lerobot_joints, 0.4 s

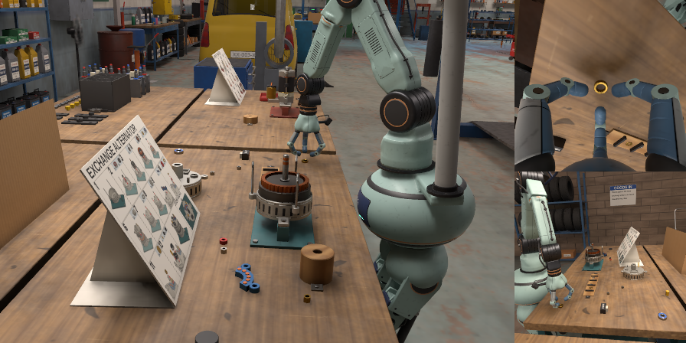R joints 45 22 130 10 24 -144, 255 -266 27, 1 0 -100, 0 100 0, 38, tips 0 -27 133, 23 13 132, -23 14 133. Torso joints 309. Base. Camera 358 1418 536, 4 -95 -32, -100 -5 3
{"j1.pos": 45.4, "j2.pos": 22.3, "j3.pos": 129.6, "j4.pos": 9.8, "j5.pos": 24.3, "j6.pos": -144.3, "grip.pos": 26, "thumb_x.pos": 0.0, "thumb_y.pos": -27.3, "thumb_z.pos": 133.0, "index_x.pos": 22.8, "index_y.pos": 13.1, "index_z.pos": 132.3, "middle_x.pos": -23.1, "middle_y.pos": 13.5, "middle_z.pos": 132.5, "t1.pos": 308.7, "forward.pos": 0.0, "left.pos": 0.0, "turn_left.pos": 0.0}

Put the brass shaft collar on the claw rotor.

{"j1.pos": 44.7, "j2.pos": 26.2, "j3.pos": 129.6, "j4.pos": 10.1, "j5.pos": 20.4, "j6.pos": -144.2, "grip.pos": 27, "thumb_x.pos": 0.0, "thumb_y.pos": -27.2, "thumb_z.pos": 133.0, "index_x.pos": 23.1, "index_y.pos": 13.2, "index_z.pos": 132.5, "middle_x.pos": -23.3, "middle_y.pos": 13.7, "middle_z.pos": 132.7, "t1.pos": 308.7, "forward.pos": 0.0, "left.pos": 0.0, "turn_left.pos": 0.0}
